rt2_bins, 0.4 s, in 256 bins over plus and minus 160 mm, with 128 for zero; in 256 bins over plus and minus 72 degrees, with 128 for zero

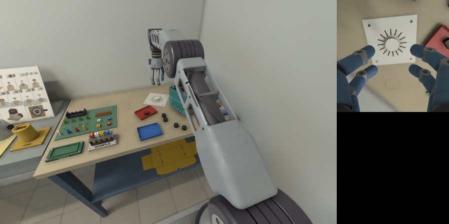R 1067 -26 153, -1 0 -100, -82 57 0, 53, tips 18 -35 146, 18 35 146, -18 35 147, -18 -35 147. Base. Head -19 39. Camera 321 162 502, 74 -26 -63, -33 -94 0

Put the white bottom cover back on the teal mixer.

0 137 137 62 128 128 134 147 128 128 128 128 128 128 128 128 128 128 128 128 128 128 128 128 128
